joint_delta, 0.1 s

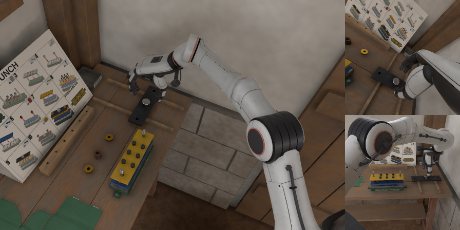R joints 94 47 61 21 59 -81, 129 -772 84, 2 -1 -100, 69 -73 2, 70, tips 21 21 177, 34 112 178, 9 112 178, -14 57 94, -30 56 85. Torso joints 460. Base. Camera 487 -39 997, -35 -52 -78, -90 42 12

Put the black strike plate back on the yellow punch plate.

R500505505510487494500t500500500i500500500m500500500r500500500l500500500
